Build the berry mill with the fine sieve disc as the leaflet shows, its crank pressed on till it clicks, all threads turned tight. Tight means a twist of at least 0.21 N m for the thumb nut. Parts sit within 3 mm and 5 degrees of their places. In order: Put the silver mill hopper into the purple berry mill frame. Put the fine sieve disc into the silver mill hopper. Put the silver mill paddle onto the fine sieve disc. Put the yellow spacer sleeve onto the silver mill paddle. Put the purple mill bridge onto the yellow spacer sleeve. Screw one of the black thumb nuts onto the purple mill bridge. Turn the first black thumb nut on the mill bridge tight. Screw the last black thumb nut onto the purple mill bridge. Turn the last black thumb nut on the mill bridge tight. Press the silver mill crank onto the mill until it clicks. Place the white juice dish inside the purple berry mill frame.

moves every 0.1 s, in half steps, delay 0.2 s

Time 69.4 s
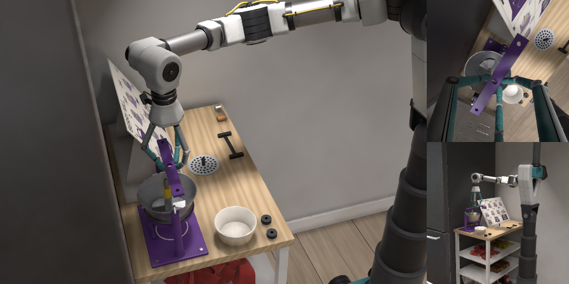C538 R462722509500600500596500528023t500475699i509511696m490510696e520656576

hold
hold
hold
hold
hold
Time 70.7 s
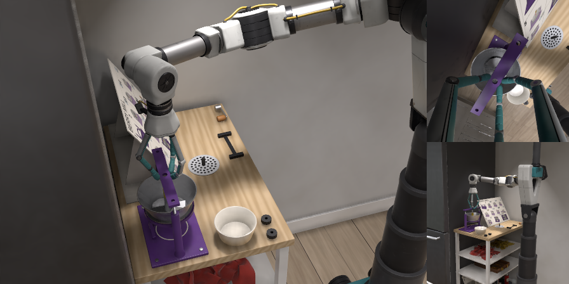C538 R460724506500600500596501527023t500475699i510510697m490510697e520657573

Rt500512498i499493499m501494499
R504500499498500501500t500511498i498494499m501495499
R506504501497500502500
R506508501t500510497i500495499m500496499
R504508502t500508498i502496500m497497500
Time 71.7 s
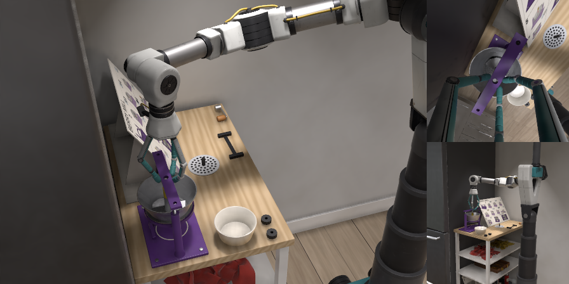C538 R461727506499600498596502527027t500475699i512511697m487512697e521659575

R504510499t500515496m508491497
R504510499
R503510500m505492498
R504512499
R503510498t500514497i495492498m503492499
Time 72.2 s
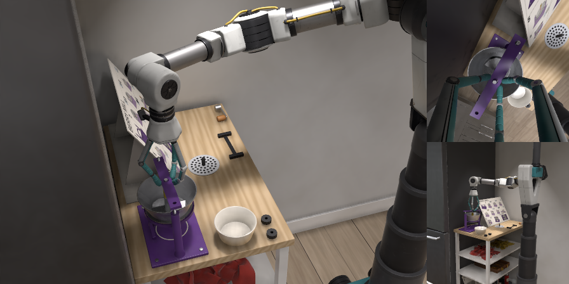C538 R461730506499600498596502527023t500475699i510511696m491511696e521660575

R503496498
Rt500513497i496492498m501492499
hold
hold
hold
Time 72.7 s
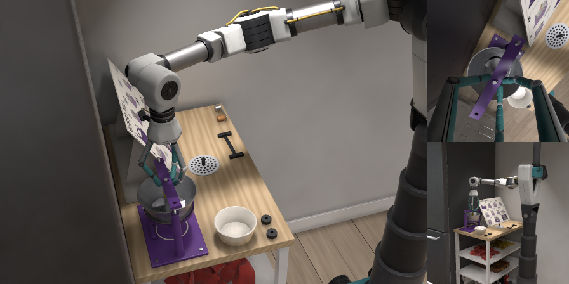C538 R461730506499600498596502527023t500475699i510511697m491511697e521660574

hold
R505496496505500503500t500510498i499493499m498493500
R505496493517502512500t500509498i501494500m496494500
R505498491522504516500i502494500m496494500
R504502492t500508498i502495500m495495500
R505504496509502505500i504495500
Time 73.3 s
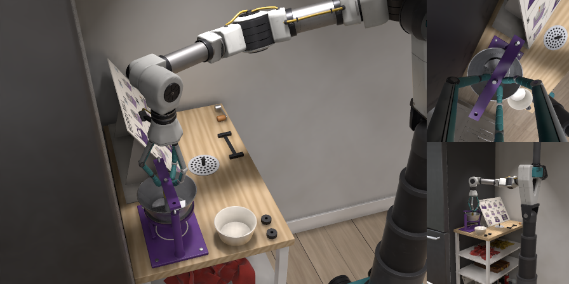C538 R461730506493600507596505527025t500475699i510511697m489511697e521659572

R503506500t500507498i502496499m498497500
R503510500t500509498i499495499m502495499
R503510500t500512497i495493498m505494498
R504510499t500514496i493492497m508492497
R504510499m506492497
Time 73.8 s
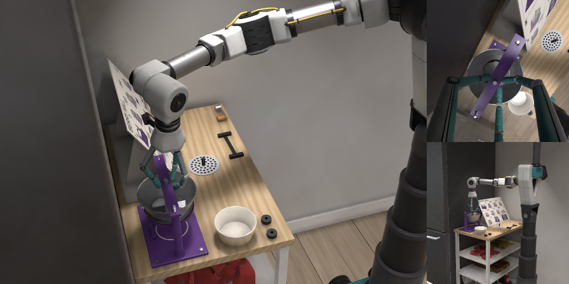C538 R460732506492599509596506526025t500475699i510511697m489511697e521659571

R503510500t500512497i496493498m503493498
R503510500t500511498i498493499m501494499
R504496499t500510498i498494499
hold
R502496499
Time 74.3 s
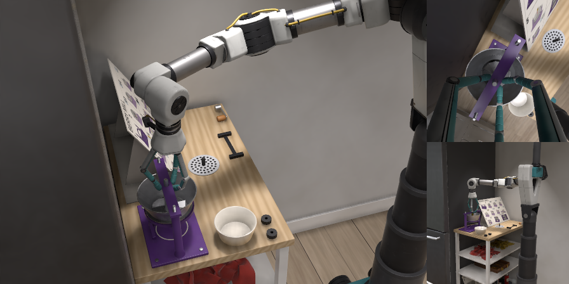C538 R461733506492599509596506526024t500475699i510511697m490511696e521660571

hold
hold
hold
Rt500508498i499495499m501495499
R503494500t500503500i500498500m500498500
R504484499t500499500i501500500m499500500
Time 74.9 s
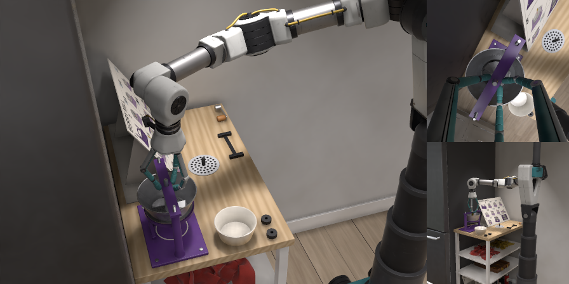C538 R460733506492599509596506526024t500475699i510511697m489511697e521659571

R503476500t500499500i501501500m499501500
R504476499t500499500i502501500m498501500
Rt500498500i502501500m498501500
R503492498t500494500i511504501m490504501
Rt500494500i514504502m487504502
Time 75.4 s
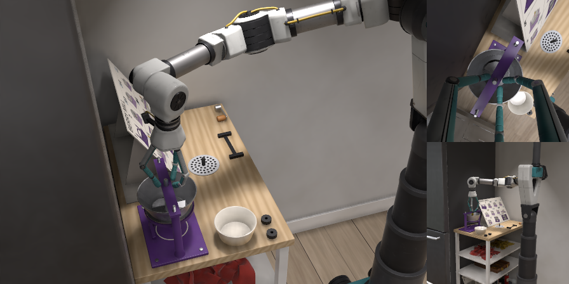C538 R461730506492599509596506526029t500473700i512513697m487513697e521658571

Rt500497500i512503502m488503502
Ri507501501
R506478498t500505500i499498500m501497501
R509444498t500501500i499498500m500498500
R535434496498488501500t500505499i492495499m506495499
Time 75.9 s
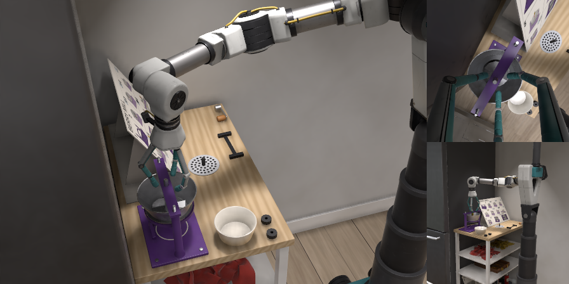C538 R461729506492599509596506526047t500470700i526515699m475515699e520658571

R581456493497470502500t500502500i499499500m501499500
R614492490496444508500t500505499i496498499m504498499
R621518492494422515500t500500501i502501501m499501501
R610530495493406523500
R598532495492400529500m498501501
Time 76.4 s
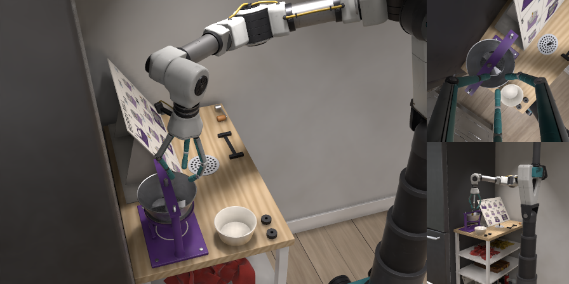C538 R477724504483599502582513556040t500473699i522513699m478513699e522658583

R590532495497400532500
R585532495502400534500
R581532493508400537500
R576534494516400536500
R575534492523400530500
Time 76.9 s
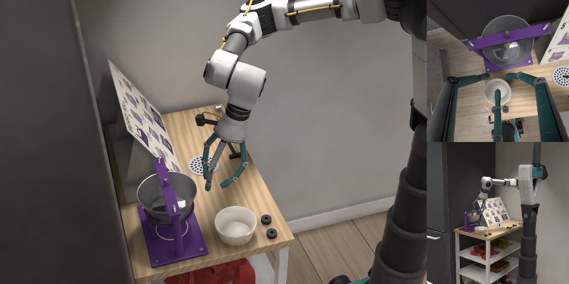C538 R492730502465593484525525594042t500472700i523513700m476513700e528661601

R572532492531402524500
R567532491538402513500
R563534489544404504500
R561536488546404497500
R559538487545404490500
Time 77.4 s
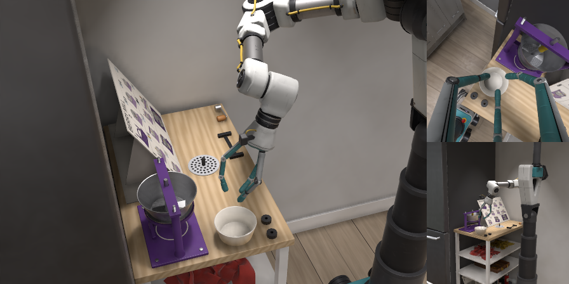C538 R508738500467592480446499584042t500472700i523513700m476513700e528660603

R559542487543402484500
R557548488541402478500
R557558488537402476500
R556570487532404475500
R550578489524414479500
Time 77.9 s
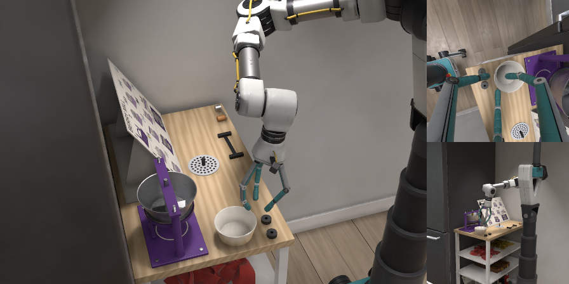C538 R522749498490599493404492526042t500472700i523513700m476513700e524659591

R538580493513436485500
R525566496507460492500
R514542499
R507518499500492500500
hold
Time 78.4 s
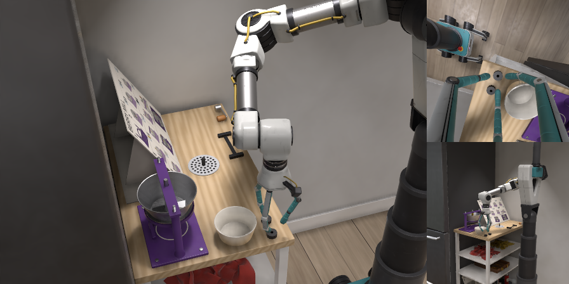C538 R528763497500600500401500489042t500472700i523513700m476513700e523665582

hold
hold
R502518499
R500536497
R500548497
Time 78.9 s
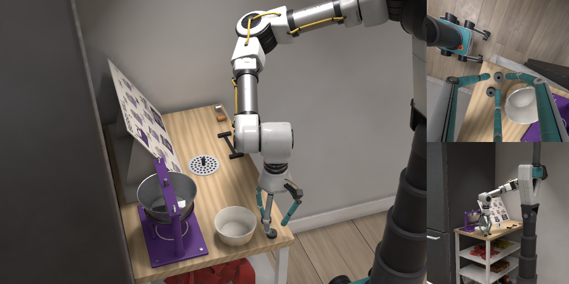C538 R528765497500600500401500487042t500472700i523513700m476513700e524665582

R500544497
R502528499
hold
R502502499
hold
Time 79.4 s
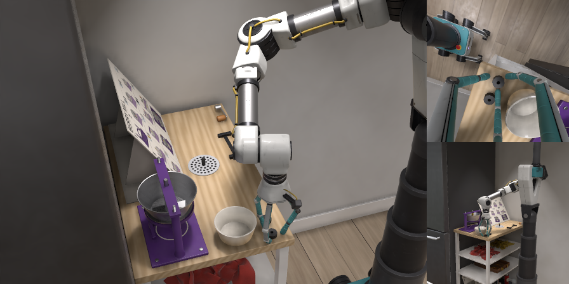C538 R528772497500600500401500487042t500472700i523513700m476513700e525669580

hold
hold
hold
hold
R500498497
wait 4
Rt500506500i495497500m505498500
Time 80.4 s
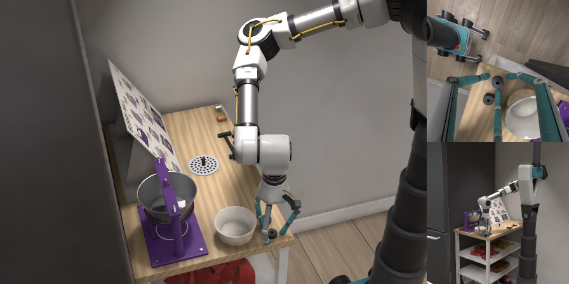C538 R528773497500600500401500488042t500472700i523513700m476513700e525669580

hold
Rt500506500i495497500m505497500
Rt500506500i496497500m504497500
Rt500504499i496498499m503498499
Rt500508497i491495497m509495497
Rt500511496i486492495m514492495
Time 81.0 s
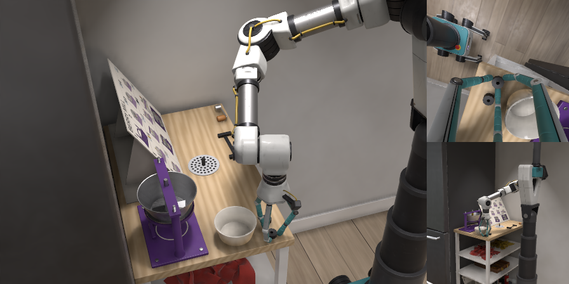C538 R528773497500600500401500488027t500481700i517510700m482510700e525669580

Ri486491495m514492495
R500476500
R496438498
R482400494500498500500
R467380490500494500500
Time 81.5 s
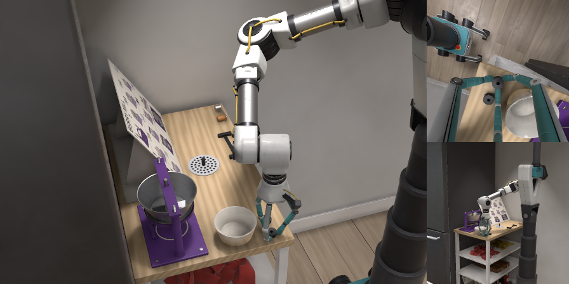C538 R527769497500600500401500488024t500483699i515509699m484510699e524668581

R448376485500492500500
R428382480500488500500
R413392477502486499500
R402402472502484499500
R393410470500484500500
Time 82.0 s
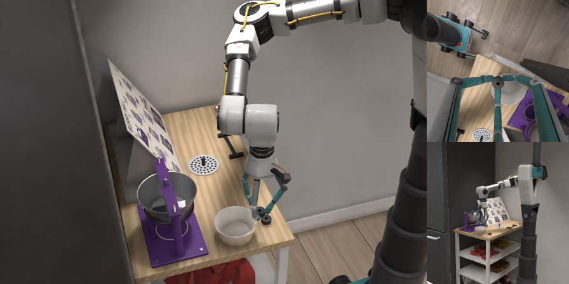C538 R513743494500600500402500480024t500483699i515509699m484510699e521655581

R389418468500484500500
R384424469501484502500
R380430467501484502500
R377436466500484503500
R374444466500486503500
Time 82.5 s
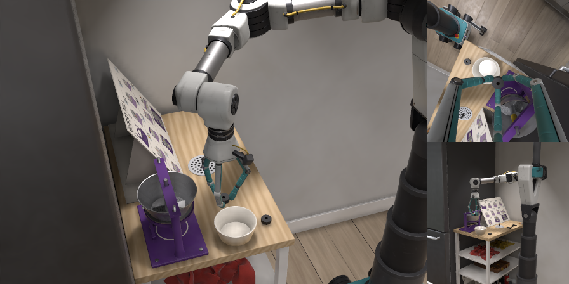C538 R491728488501600500405501469024t500483699i515509699m484510699e518646572

R385464470500490503500
R403490474500492503500
R434510481
R463516488
hold
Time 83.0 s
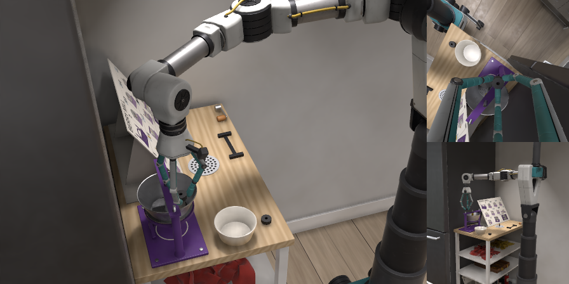C538 R467722482501600500407501462024t500483699i515509699m484510699e519643555

hold
hold
hold
hold
hold
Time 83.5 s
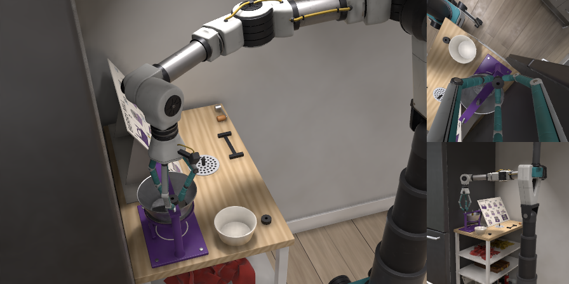C538 R465724482500600500408500462024t500483699i515509699m484510699e519644554

hold
R504498499
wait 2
R506500501500492500500
R507502499500478500500
R507506499500472500500
R506508498500478500500
R504508499
R503508498
